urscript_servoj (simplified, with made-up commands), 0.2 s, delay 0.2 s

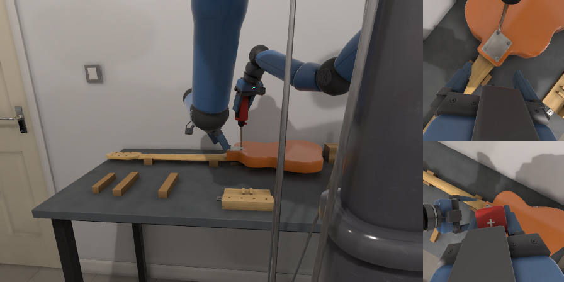R joints -34 42 67 1 -81 -2, 645 175 243, 38 28 -88, 59 -81 0, 46. L joints 17 21 76 29 -91 -77, 595 259 102, 24 -44 -87, -88 -47 0, 94. Torso joints 801. Base. Camera -389 195 391, 96 10 -27, 10 -100 -2
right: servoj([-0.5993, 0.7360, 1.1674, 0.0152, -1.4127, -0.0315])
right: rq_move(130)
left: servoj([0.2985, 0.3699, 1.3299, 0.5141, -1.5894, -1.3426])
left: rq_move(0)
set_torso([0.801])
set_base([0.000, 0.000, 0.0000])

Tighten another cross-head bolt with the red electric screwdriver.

right: servoj([-0.5980, 0.7361, 1.1143, 0.0167, -1.3630, -0.0334])
right: rq_move(156)
left: servoj([0.2987, 0.3811, 1.3079, 0.5142, -1.5832, -1.3464])
set_base([0.000, 0.000, 0.0002])
